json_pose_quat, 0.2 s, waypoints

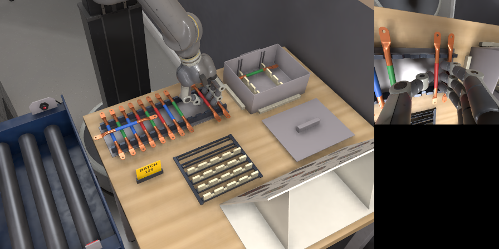R 497 87 878, 1 26 -97, 3 97 26, 11, tips 0 -18 176, 30 16 179, 0 16 178, -30 16 178. Base. Camera 1222 -352 1714, -58 30 -75, 47 88 -1
{"arm": {"position": [0.497, 0.087, 0.878], "rotation": [0.002, 0.015, 0.991, 0.129], "gripper": 0.011, "thumb": [0.000, -0.018, 0.176], "index": [0.030, 0.016, 0.179], "middle": [0.000, 0.016, 0.178], "ring": [-0.030, 0.016, 0.178]}, "base": [0.000, 0.000, 0.000]}

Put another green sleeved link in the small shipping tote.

{"arm": {"gripper": 0.012, "middle": [0.000, 0.017, 0.178]}}
